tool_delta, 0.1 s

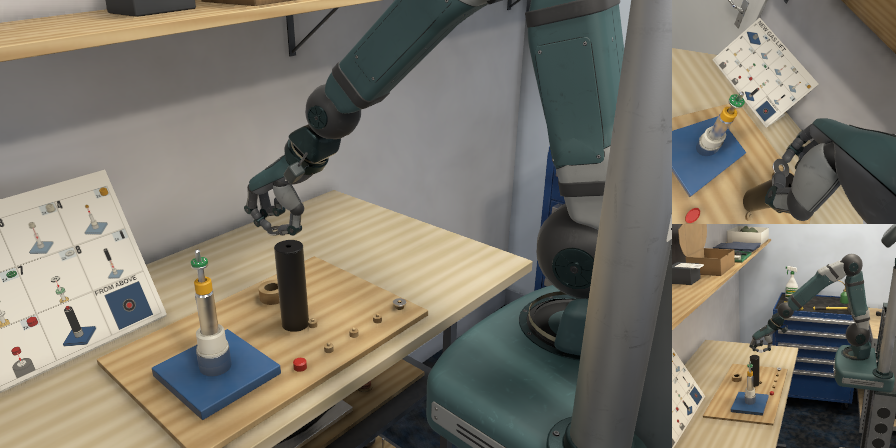R -115 436 901, 1 100 1, -82 0 57, 9, tips 18 29 107, 18 63 108, 6 44 65. Base. Camera 665, -2 43 90, 100 5 0

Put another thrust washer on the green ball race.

R554523482499501489491t500503498i501495498m500500500 B500500500
